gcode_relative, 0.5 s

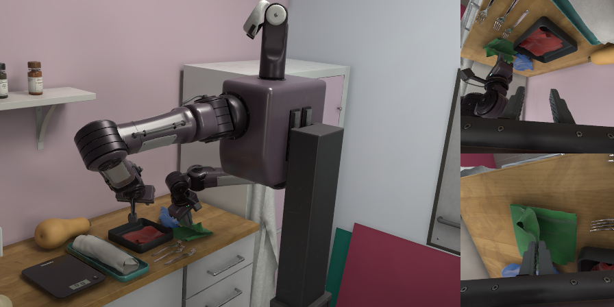R 453 -110 937, 13 -46 -88, 3 89 -46, 3. L 420 156 1100, 53 -62 -58, 77 64 1, 39. Base. Camera -739 1156 1708, 60 -75 -27, -77 -64 6

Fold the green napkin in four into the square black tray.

T1 G91 G1 X0.9 Y11.8 Z-16.2 A-3.0 B0.3 C-0.1 S3.5
